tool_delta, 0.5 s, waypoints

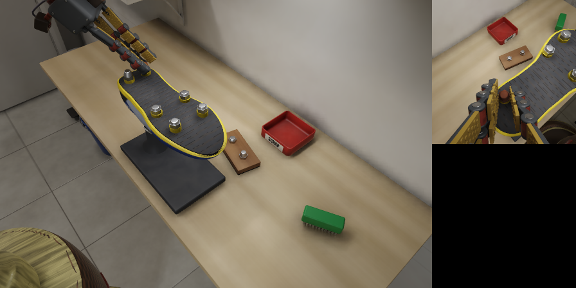R -152 387 562, 59 81 3, 4 1 -100, 17. Camera 632, 0 75 66, 100 1 0

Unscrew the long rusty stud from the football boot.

R500504500543499439495
